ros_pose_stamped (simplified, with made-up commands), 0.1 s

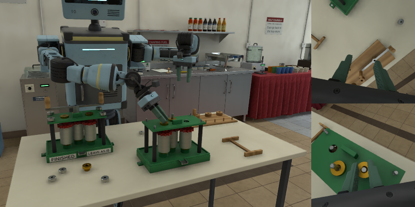R 587 163 201, 49 48 -72, 70 -72 0, 20. L 350 388 315, 0 0 -100, -87 -49 0, 47. Base. Camera 1473 -272 540, -88 39 -27, 40 91 1
right_pose: {position: {x: 0.5873, y: 0.1632, z: 0.2005}, orientation: {x: -0.860, y: -0.350, z: -0.345, w: 0.141}}
right_gripper: {position: 0.0196}
left_pose: {position: {x: 0.3495, y: 0.3876, z: 0.3153}, orientation: {x: 0.864, y: -0.504, z: -0.001, w: 0.001}}
left_gripper: {position: 0.0467}
base: {forward: 0.0000, left: 0.0000, turn_left: 0.000}

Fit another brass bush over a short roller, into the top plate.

right_pose: {position: {x: 0.5833, y: 0.1540, z: 0.2187}, orientation: {x: -0.863, y: -0.351, z: -0.336, w: 0.137}}
left_pose: {position: {x: 0.3564, y: 0.3688, z: 0.3093}, orientation: {x: 0.861, y: -0.508, z: 0.008, w: 0.003}}
base: {forward: -0.0001, left: 0.0001, turn_left: 0.000}
